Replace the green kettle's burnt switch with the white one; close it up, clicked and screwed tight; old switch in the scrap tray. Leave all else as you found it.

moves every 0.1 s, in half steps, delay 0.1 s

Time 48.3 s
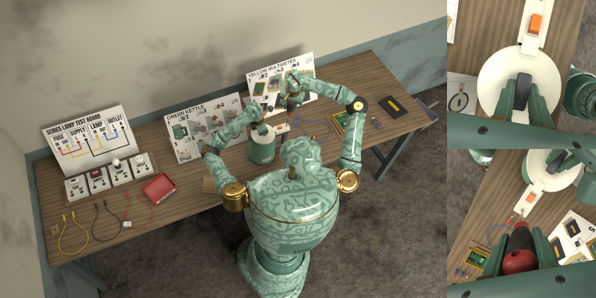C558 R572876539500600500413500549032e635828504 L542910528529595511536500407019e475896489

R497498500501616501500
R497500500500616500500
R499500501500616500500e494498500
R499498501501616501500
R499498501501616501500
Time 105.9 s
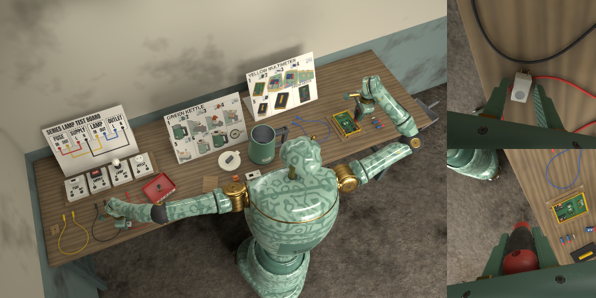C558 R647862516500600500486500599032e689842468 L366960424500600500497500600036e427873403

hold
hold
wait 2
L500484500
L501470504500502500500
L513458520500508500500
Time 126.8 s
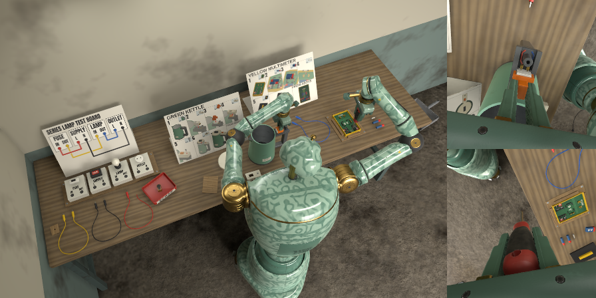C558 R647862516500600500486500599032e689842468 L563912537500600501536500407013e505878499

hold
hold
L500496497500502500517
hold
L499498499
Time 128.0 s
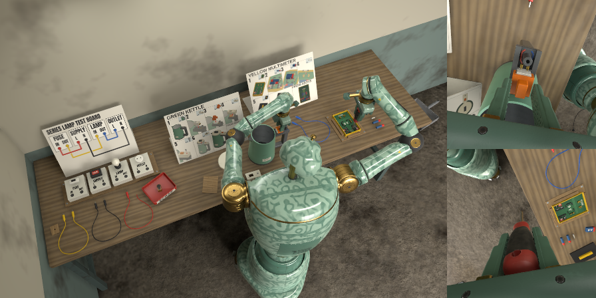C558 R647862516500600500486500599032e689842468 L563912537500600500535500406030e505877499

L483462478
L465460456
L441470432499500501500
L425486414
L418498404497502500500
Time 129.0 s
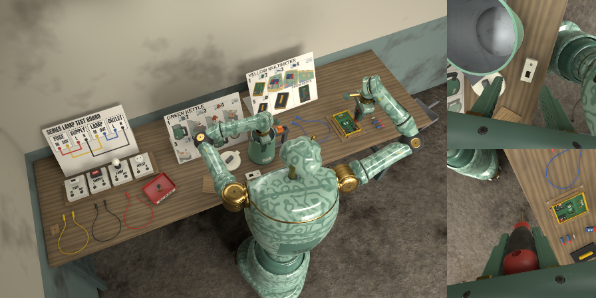C558 R647862516500600500486500599032e689842468 L535906503501600501533501406054e466871490

L468602459
L480616472499502501500e482608465
L489618485499502501500
L495612491
L497584494500502500500
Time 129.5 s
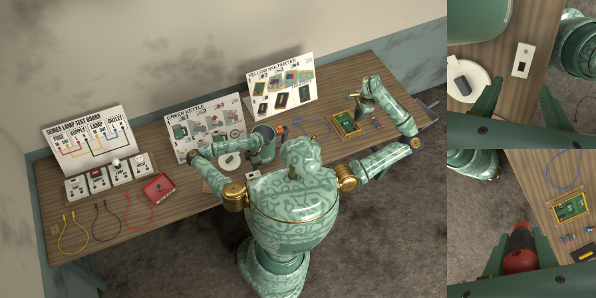C558 R647862516500600500486500599032e689842468 L527934493500600500532500405054e458896480

L500552497
L500524500
hold
hold
hold
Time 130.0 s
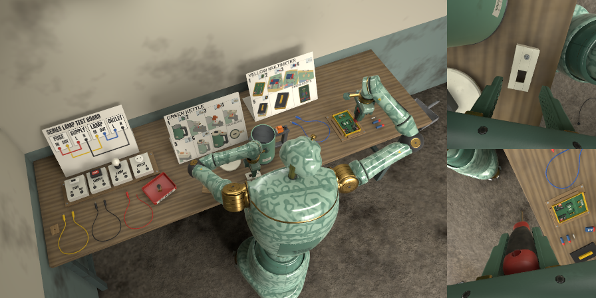C558 R647862516500600500486500599032e689842468 L526947492500600500531500405054e458908474

L500518500
L500538500
L501552499e510550469
L501558499
L501548499
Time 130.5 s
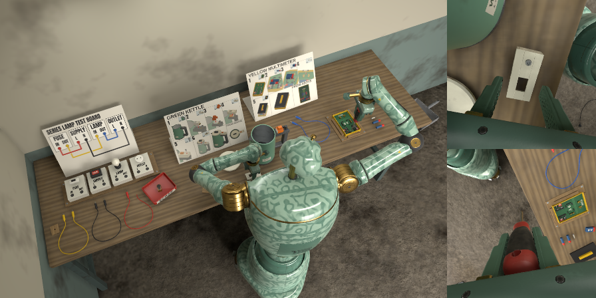C558 R647862516500600500486500599032e689842468 L526954492500600499531499405054e459914470

L499532499
L499516499
hold
hold
L500498500501500499460
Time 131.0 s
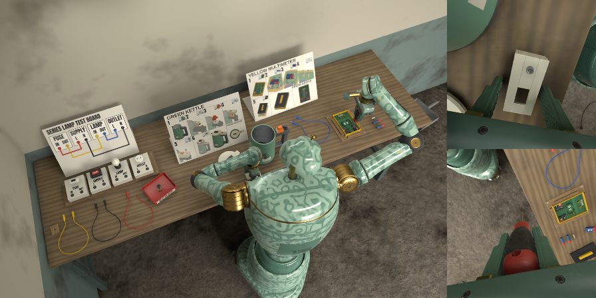C558 R647862516500600500486500599032e689842468 L526962492500600500531500405054e461920465

L500498500501500499460
L500498500500500500461
hold
hold
hold
L499486499
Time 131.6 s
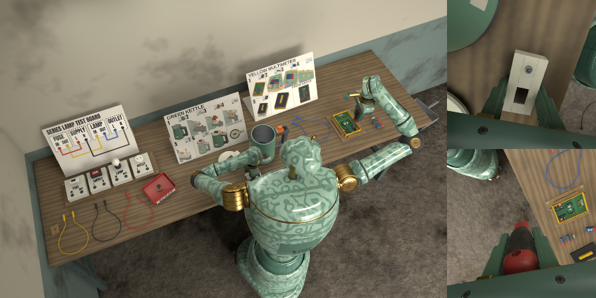C558 R647862516500600500486500599032e689842468 L526962492500600500531500405038e460920465

L500468500
L500442500
L499414499
L499392499499498501500
L500382500
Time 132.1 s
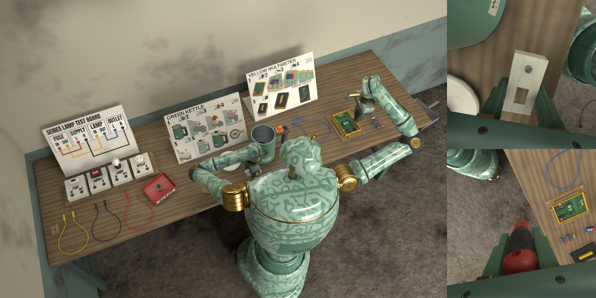C558 R647862516500600500486500599032e689842468 L526950492500600501531500405038e458910472

L507376505e503392551
L514376509500498500500e513394545
L520382517
L533390524499498501500
L551412538
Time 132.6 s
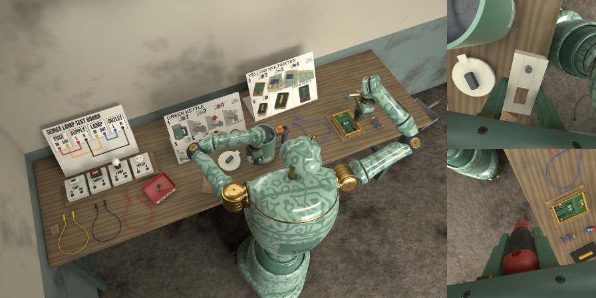C558 R647862516500600500486500599032e689842468 L529917494500600501533501405038e460881485

L571436552
L586460565501498499500
L593478572
L589490584
L579498590
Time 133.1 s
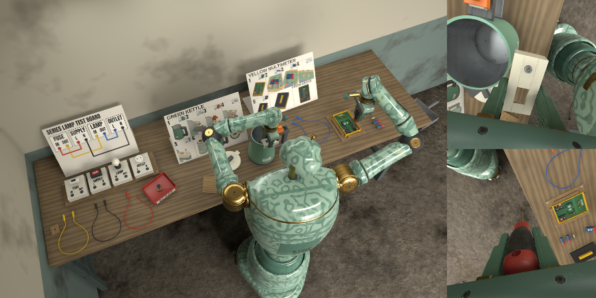C558 R647862516500600500486500599032e689842468 L548901509499600499534499406038e481866495

L560504599503498497500e591524514
L542508600
L522512578
L510512550
L503508524
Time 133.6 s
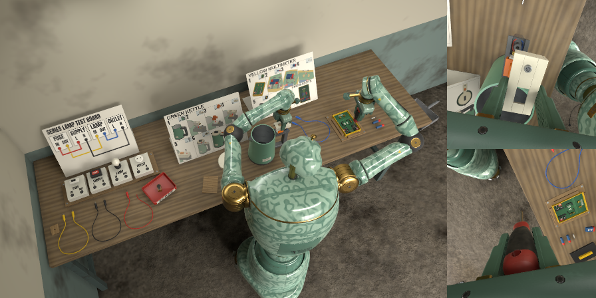C558 R647862516500600500486500599032e689842468 L563902534500600499535499406038e504869499

hold
hold
hold
L500500500
hold
L499508499
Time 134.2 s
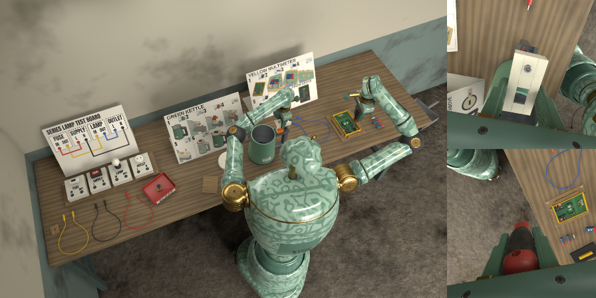C558 R647862516500600500486500599032e689842468 L563903537500600500535500406038e506871499

L500522497
L501532499
L500536500
L500532500
L499520499
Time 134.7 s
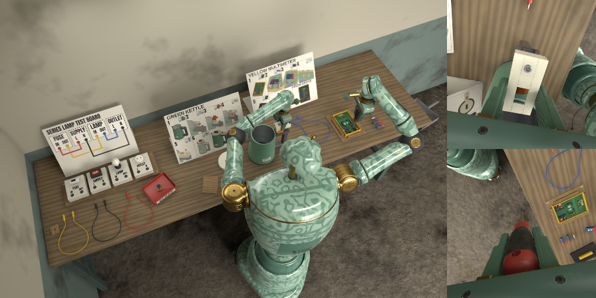C558 R647862516500600500486500599032e689842468 L564909537500600500535500406038e506876499

L500506497
hold
hold
L500504497500498500500
L502504496
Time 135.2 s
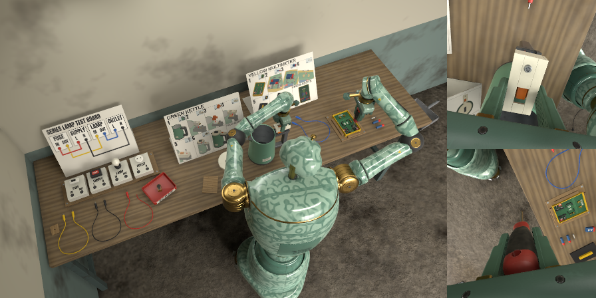C558 R647862516500600500486500599032e689842468 L564911537501600500535500406038e506878499

hold
L501502499
hold
L499498501
L497498500
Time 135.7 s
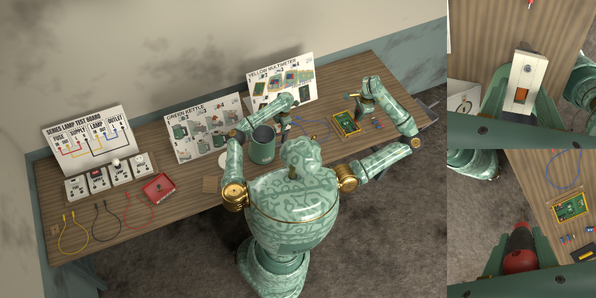C558 R647862516500600500486500599032e689842468 L564912537500600500536500407038e506878499

L497498497
hold
L499500496
L500500497
hold
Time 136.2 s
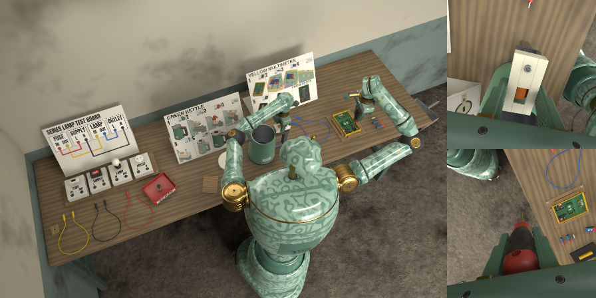C558 R647862516500600500486500599032e689842468 L564912536500600500536500407038e505878499

L500498500
L500498500
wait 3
L500500500
L500506500
L501510499
hold
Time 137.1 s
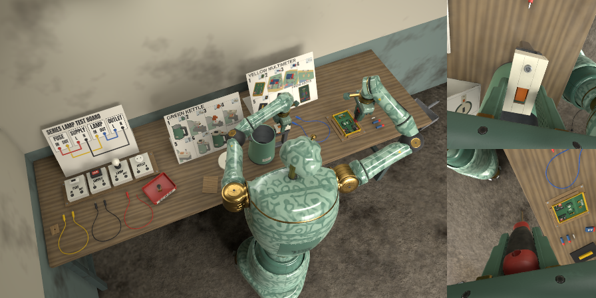C558 R647862516500600500486500599032e689842468 L564913537500600500536500407038e506878499

hold
hold
L499502499
L499504499
L499504499
L500504500
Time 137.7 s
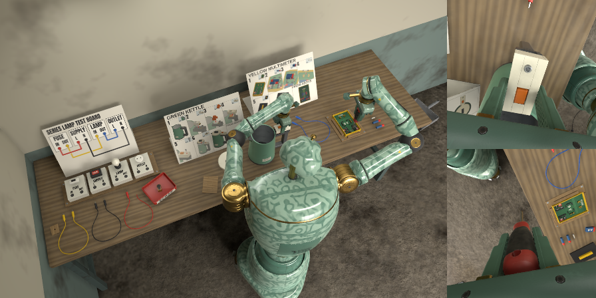C558 R647862516500600500486500599032e689842468 L564914537500600500536500407038e506879498

L500504500
L499502499
L499502499
L499504499
L501504499
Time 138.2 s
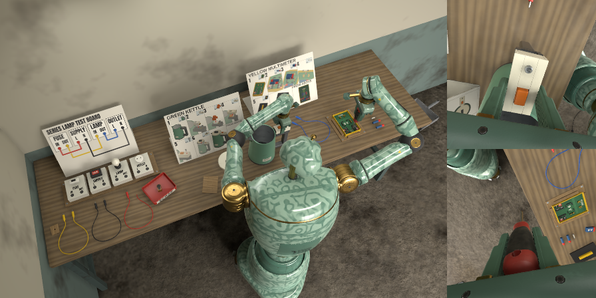C558 R647862516500600500486500599032e689842468 L564915537500600500536500407038e506880498

L501504499
L499502499
L499502499
hold
hold
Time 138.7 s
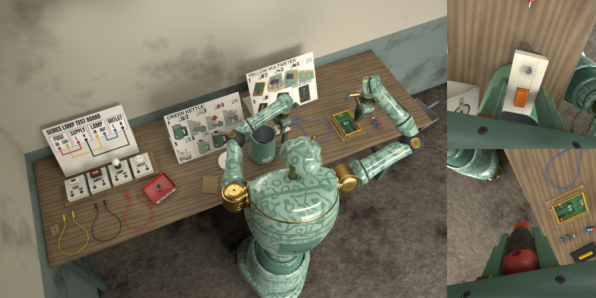C558 R647862516500600500486500599032e689842468 L564916537501600500536500407038e506881498

L499506499
L499512499
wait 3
L499504499
L499496499
hold
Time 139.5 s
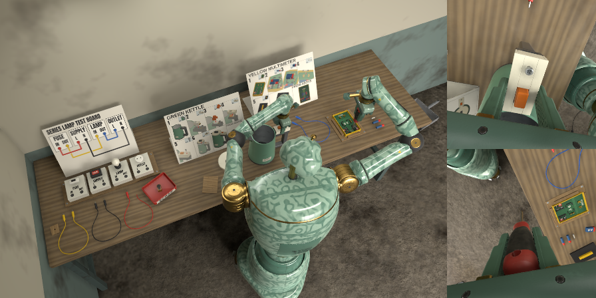C558 R647862516500600500486500599032e689842468 L564916537501600500536499407038e506881498

hold
hold
L500496497501500501516
hold
L499498499
hold
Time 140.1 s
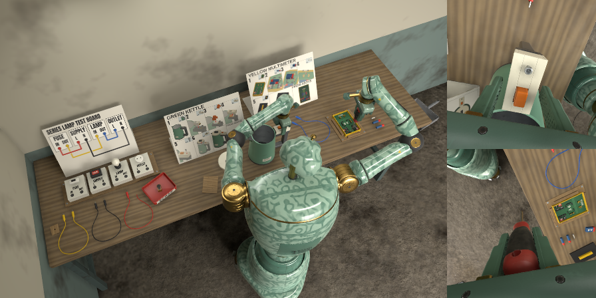C558 R647862516500600500486500599032e689842468 L564915537500600500536500407054e506881498

hold
hold
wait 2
L501486499
L497470497
L482450495500496497500
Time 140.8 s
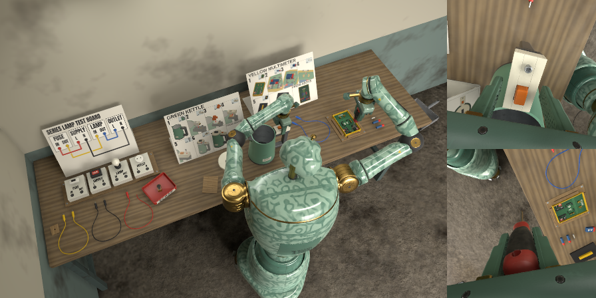C558 R647862516500600500486500599032e689842468 L564913537500600500536500407054e506880498

L462440488502492496500
L430454477503490494500
L401474468503486492500
L384488465502484490500e370512472
L379496462502484490486e372520460
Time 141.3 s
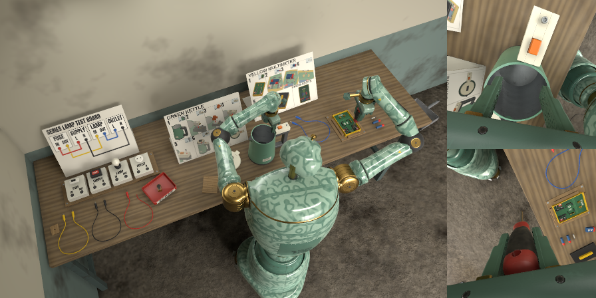C558 R647862516500600500486500599032e689842468 L546902531506600504545501410054e488873497

L379504459503484492500e375524446
L380510460503484492500
L383522463503484492500
L387536465503484492500
L405560470505484493500
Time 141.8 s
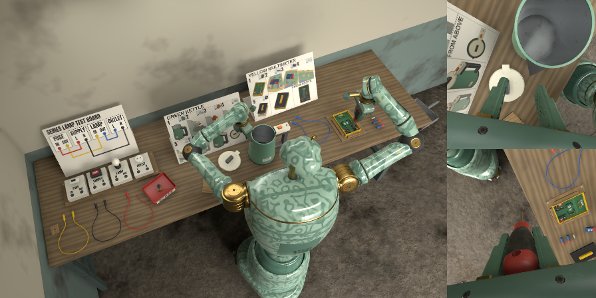C558 R647862516500600500486500599032e689842468 L514906521514599510558500418040e455880481

L425582477505484493500
L444602483506484492500e466592418
L460616488506484492500e484598420
L476618492507484493500
L489610497506484495500
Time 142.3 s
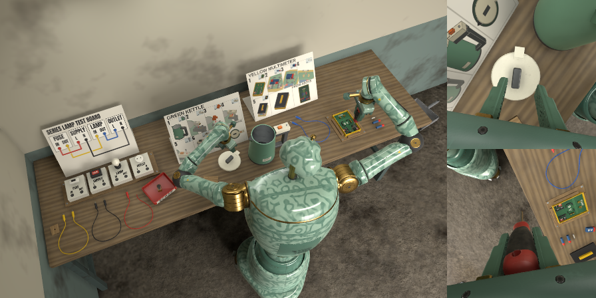C558 R647862516500600500486500599032e689842468 L497932516519597518569500428040e442902458

L497582500504488496500
L500554500504494499500
L500524500503498500500
hold
hold
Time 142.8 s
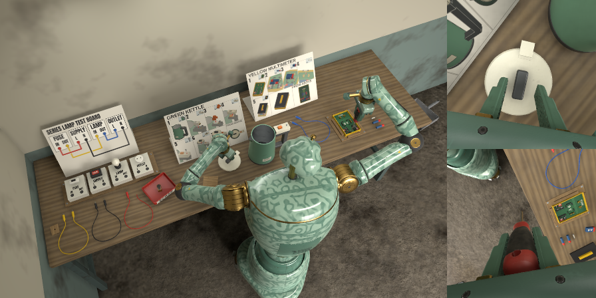C558 R647862516500600500486500599032e689842468 L496948516520595522574500433040e443915448

L501512499
L501526501
L500536500
L501538499501500499500
L501532499e512522486
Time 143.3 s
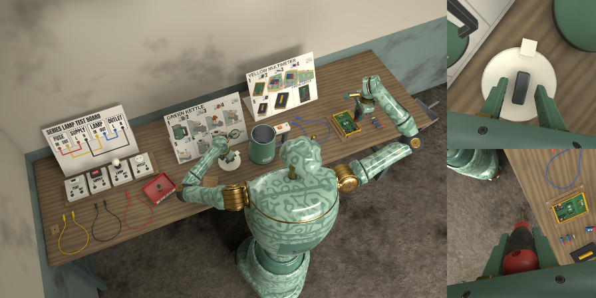C558 R647862516500600500486500599032e689842468 L496954516520595522574500433040e445917447

L500520500
hold
L500502500
hold
L500500497500500500460
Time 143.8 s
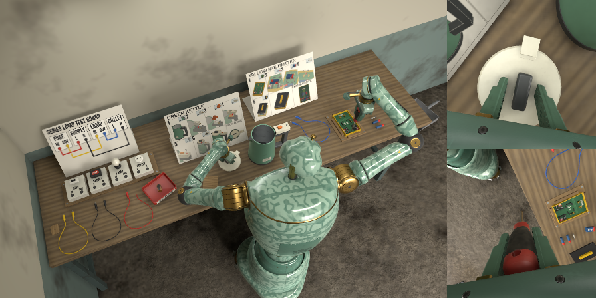C558 R647862516500600500486500599032e689842468 L497958517521595523574500433040e446920445

hold
hold
hold
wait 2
L500486500
L500468500
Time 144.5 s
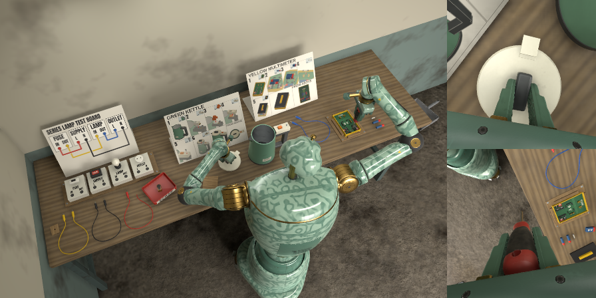C558 R647862516500600500486500599032e689842468 L497958516521595523574500433019e446920445

L500440500500504500500
L500414500500508500500
L500392500500512500500
L501382499500516500500
L501378499497520500500
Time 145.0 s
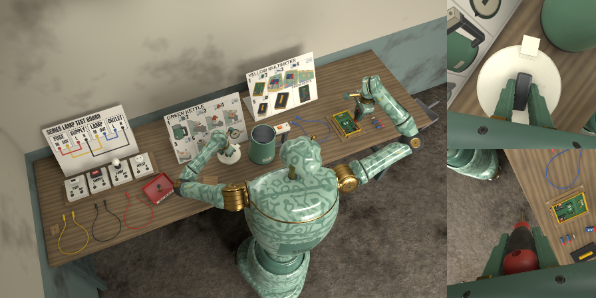C558 R647862516500600500486500599032e689842468 L497936516522595522570501428019e442910451

L504378502497520500500
L514384506500520500500
L529396514500518500500
L554420529500518500500
L577444543500520500500
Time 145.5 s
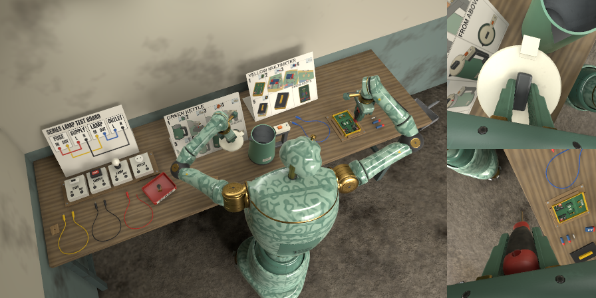C558 R647862516500600500486500599032e689842468 L501906519525595517556500417019e441890464

L594464553501520499500e578482586
L602476556501518499500e590494581
L602488556501516499500
L594494553503516500500
L570498539503512500500
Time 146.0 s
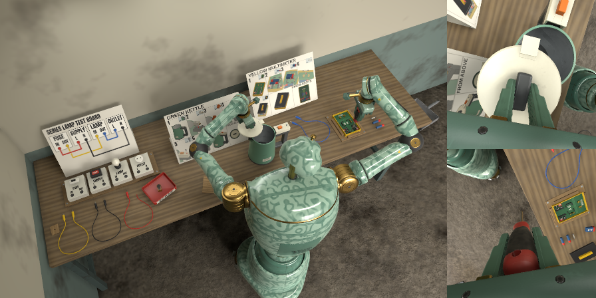C558 R647862516500600500486500599032e689842468 L525899532528595512541499409019e462884486

L546500523501508499500
L521500511
hold
hold
hold
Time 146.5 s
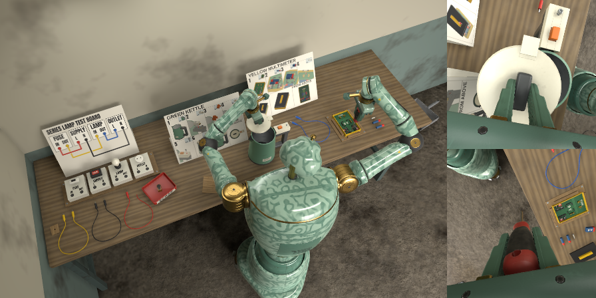C558 R647862516500600500486500599032e689842468 L536898538529595510535500406019e473883492

L508504488
L517510474
L525516462
L528520456
L521526467
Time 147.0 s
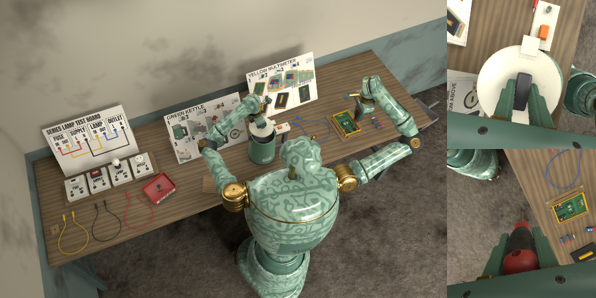C558 R647862516500600500486500599032e689842468 L539901533529595511535500406019e472885491

L512530484
L503524494
L500514497
hold
hold
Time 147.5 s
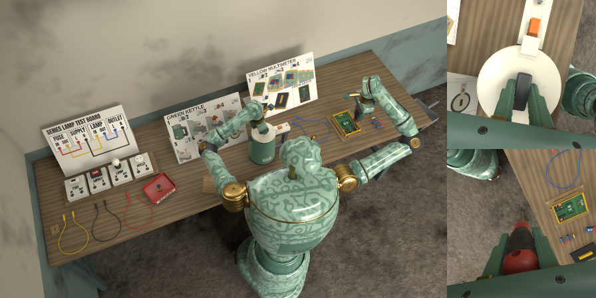C558 R647862516500600500486500599032e689842468 L542907529529595511535500406019e472890490

hold
L500508500
L500514500
L500510497
hold
L500500500
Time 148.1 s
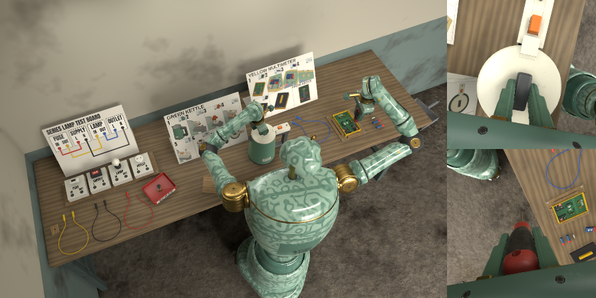C558 R647862516500600500486500599032e689842468 L542909529529595511535500406019e472892490

hold
L500502500
L500506500
L500510500
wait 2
L500514500
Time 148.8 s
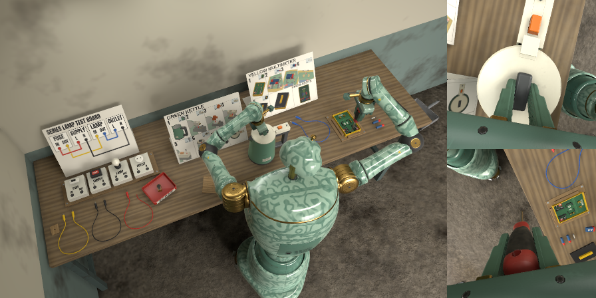C558 R647862516500600500486500599032e689842468 L542910529529595511535500406019e472892490

L500518500
L501518501
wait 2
L501512501
L501508501
L501502501
L501498501
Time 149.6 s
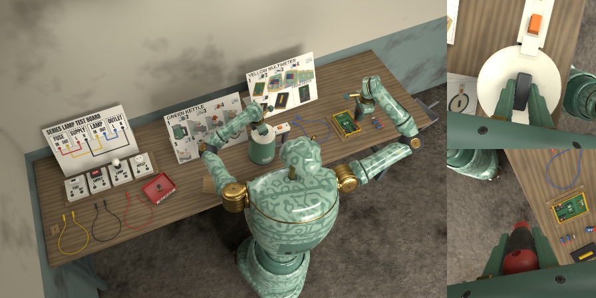C558 R647862516500600500486500599032e689842468 L542910529529595511535500406019e472892490

L500496500
hold
hold
R481500503500492500500
R460502512500482500500
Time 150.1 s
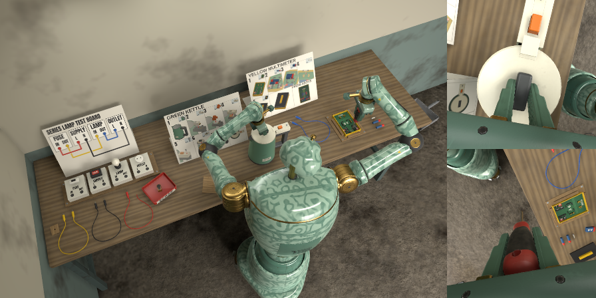C558 R647862516500600500485500599032e689842468 L542910529529595511535500406019e472892490

R427504523500466500500
R398506530500452500500
R382510534500446500500
R378510535501444501500
R376510537500442503500
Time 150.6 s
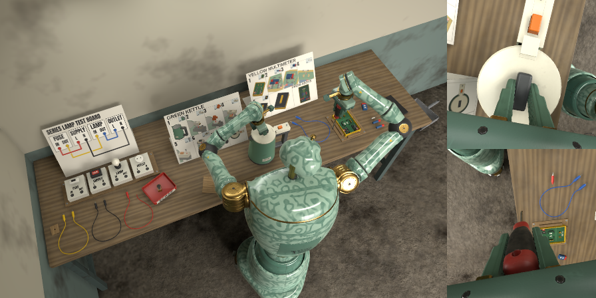C558 R623864524501600500449501586032e678836482 L542910529529595511535500406019e472892490

R376510537500442503500
R375510538501442501500
R376508537501442501500
R381508535501444501500
R389508533501448501500
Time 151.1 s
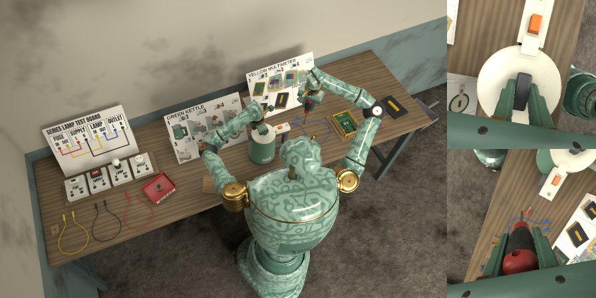C558 R589867534501600499412501547032e653830499 L542910529529595511535500406019e472892490

R415506526501460501500
R447504516501474501500
R477500507
hold
hold
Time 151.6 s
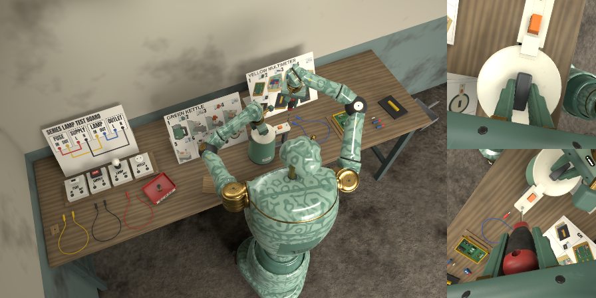C558 R573869539500600500403500522032e635829505 L542910529529595511535500406019e472892490

hold
R499506499500488500500 L501500499
R499514499500474500500 L501502499
R499524499500462500500
R499530499500456500500
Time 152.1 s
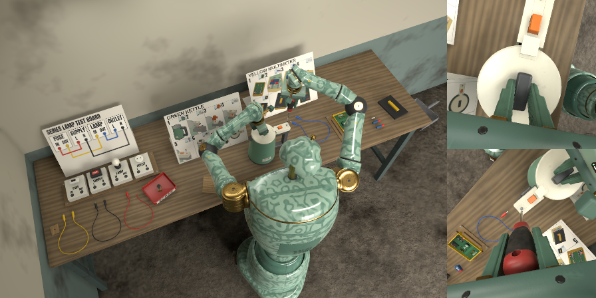C558 R572871539500600500400500510032e635830506 L542910529529595511535500406019e472892490

R499526499500466500500
R500516500500484500500
R500508500
R499506499
R499504499
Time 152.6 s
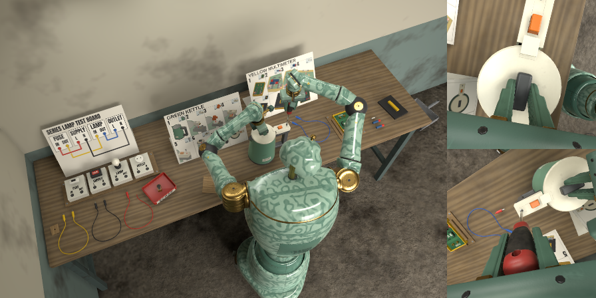C558 R572876539500600500401500489032e636832507 L542910529529595511535500406019e472892490

hold
hold
R500504500499546501500
R499504501500594503500
R499504501500612503500
R499504501500614503500
